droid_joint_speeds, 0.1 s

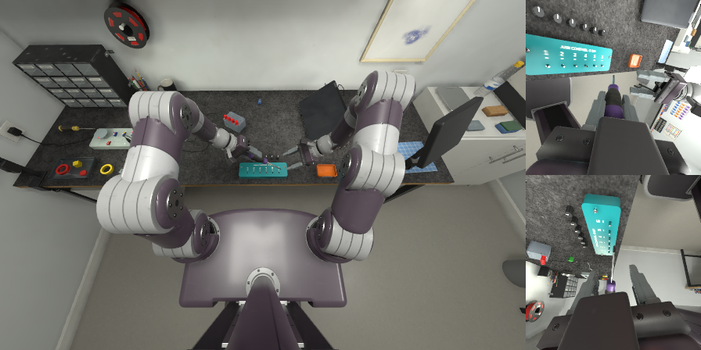R joints 14 43 16 110 66 49 -2, 400 -115 177, 0 72 -70, -96 -19 -20, 57. L joints 0 9 61 84 67 50 -55, 402 29 217, 1 -71 -71, 1 -71 71, 29. Torso joints 751. Base. Head 0 64. Camera 5 -1 855, 43 0 -90, 0 -100 0

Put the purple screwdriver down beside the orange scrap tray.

[-0.30, -0.44, -0.17, 0.36, 0.02, -0.05, 1.12, 0.36, 0.00, 0.00, 0.00, 0.00, 0.00, 0.00, 0.00, 1.00, 0.000, 0.000, 0.000, 0.00, 0.00, 0.00]
